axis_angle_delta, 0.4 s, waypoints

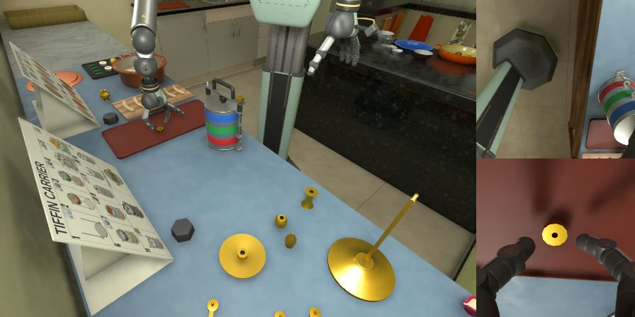R 583 -341 904, 0 0 -100, -94 34 0, 38, tips 0 -29 145, 23 103 129, 0 27 146, -23 102 129. L 448 243 1182, -1 0 -100, 83 -56 0, 126, tips 0 85 139, 23 -84 140, 0 -84 140, -23 -84 140. Base. Camera 1237 248 1456, -70 -26 -67, -37 93 2

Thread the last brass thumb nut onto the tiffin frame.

right position: 0.0 0.0 -2.2; rotation: -0.05 -0.25 -0.97 0.5; gripper: 3.9; thumb: 0.0 -0.1 0.0; index: 0.0 0.0 0.0; middle: 0.0 0.0 0.0; ring: 0.0 0.0 0.1
left position: 0.0 0.1 0.0; thumb: 0.0 0.0 -0.1; index: 0.0 -0.1 0.0; middle: 0.0 0.0 0.0; ring: 0.0 0.0 0.0
base: 0.0 0.0 0.0
